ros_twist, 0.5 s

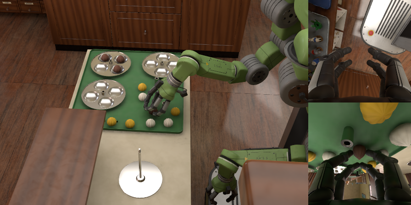R 526 -2 855, 55 18 -82, -31 95 0, 28, tips 18 -22 146, 18 22 146, -18 6 146, -18 -6 146. L 213 187 560, 0 0 -100, -94 -34 0, 39, tips 18 27 147, 18 -27 147, -18 -27 147, -18 27 147. Base. Camera 397 997 1889, 8 -70 -71, -99 -12 1

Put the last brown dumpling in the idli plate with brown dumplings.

right_twist: {linear: {x: 0.004, y: -0.006, z: 0.087}, angular: {x: 0.00, y: 0.00, z: 0.00}}
right_gripper: {position: 0.013}
right_thumb: {thumb_x: 0.000, thumb_y: 0.000, thumb_z: 0.000}
right_index: {index_x: 0.000, index_y: 0.000, index_z: 0.000}
right_middle: {middle_x: 0.000, middle_y: 0.000, middle_z: 0.000}
right_ring: {ring_x: 0.000, ring_y: 0.000, ring_z: 0.000}
left_twist: {linear: {x: 0.000, y: 0.000, z: 0.000}, angular: {x: 0.00, y: 0.00, z: 0.00}}
left_gripper: {position: 0.039}
left_thumb: {thumb_x: 0.000, thumb_y: 0.000, thumb_z: 0.000}
left_index: {index_x: 0.000, index_y: 0.000, index_z: 0.000}
left_middle: {middle_x: 0.000, middle_y: 0.000, middle_z: 0.000}
left_ring: {ring_x: 0.000, ring_y: 0.000, ring_z: 0.000}
cmd_vel: {linear: {x: 0.000, y: 0.000}, angular: {z: 0.000}}
